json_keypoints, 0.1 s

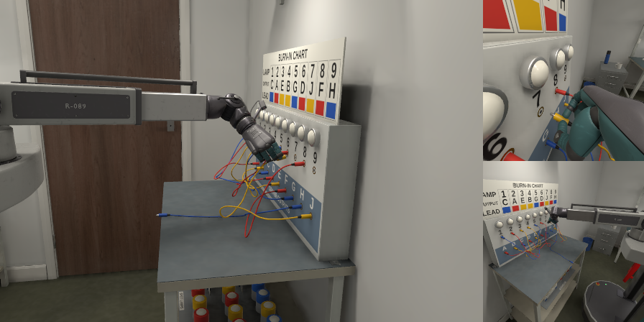R 806 72 220, 60 -1 -80, -3 -100 0, 0, tips 18 38 104, 20 57 103, 7 32 69, -8 29 64, -17 31 56. Base. Camera 415 -907 469, 26 94 -23, 97 -26 2
{"arm": {"points": [734.4, 73.5, 316.2, 806.7, 81.8, 220.3, 806.2, 61.8, 220.3], "thumb": [18.1, 38.1, 104.3], "index": [19.5, 56.8, 103.0], "middle": [6.8, 32.2, 69.5], "ring": [-7.5, 29.0, 63.9], "little": [-17.0, 30.8, 56.5]}, "base": [0.0, 0.0, 0.000]}

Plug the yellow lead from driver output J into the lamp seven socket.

{"arm": {"points": [742.6, 75.1, 316.8, 815.8, 81.4, 221.4, 814.9, 61.4, 221.5], "thumb": [20.8, 56.0, 90.8], "index": [21.9, 44.2, 94.5], "middle": [6.7, 32.0, 70.1], "ring": [-8.0, 28.4, 63.0], "little": [-16.4, 30.8, 57.4]}, "base": [0.1, 0.0, 0.000]}
